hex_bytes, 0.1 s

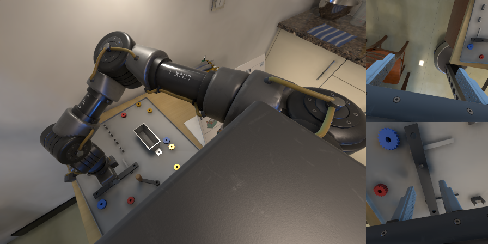R -270 617 163, 0 100 0, -65 0 76, 43. L -545 278 -64, 0 100 0, 85 0 53, 110. Base. Head -42 56. Camera 674, 0 83 56, 100 0 0

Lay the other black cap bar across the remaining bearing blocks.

7F68008068008008009D0800800800800800800000800800800800800
